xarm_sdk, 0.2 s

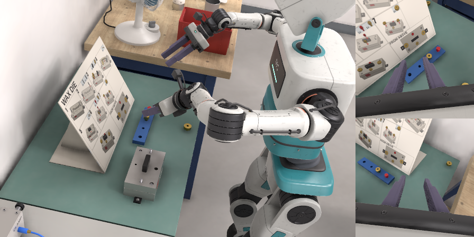R 486 -315 175, 72 26 -65, 34 -94 0, 48. L 523 -37 132, 53 -48 -70, -67 -75 0, 42. Base. Camera 513 1241 1150, -5 -77 -63, -99 -3 13
right.set_servo_cartesian([485.9, -314.5, 175.4, -179.8, -49.8, 19.7])
right.set_gripper_position(316)
left.set_servo_cartesian([522.6, -37.0, 132.1, -179.9, -45.7, -41.8])
left.set_gripper_position(278)
base.move(0.0, 0.0, 0.0)

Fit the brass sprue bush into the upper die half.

right.set_servo_cartesian([486.0, -314.2, 175.6, -179.8, -49.9, 19.8])
left.set_servo_cartesian([522.7, -66.9, 114.1, -180.0, -46.2, -47.2])
base.move(0.1, 0.0, 0.0)
